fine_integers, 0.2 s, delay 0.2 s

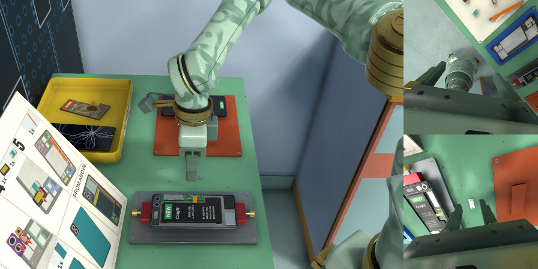R 329 -446 31, 3 6 -100, -57 -82 -7, 40. L 410 -36 180, 0 0 -100, 0 -100 0, 110. Base. Camera 648 -7 612, -45 -58 -67, -81 58 4
32905,-44593,3127,-29356,9192,-238,4049,41019,-3640,17972,-31408,-15,14,11000,0,0,0

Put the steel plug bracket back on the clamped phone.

32700,-44372,1993,-29415,9446,-96,2637,41029,-3635,17941,-31410,-15,11,11000,-1,-3,0
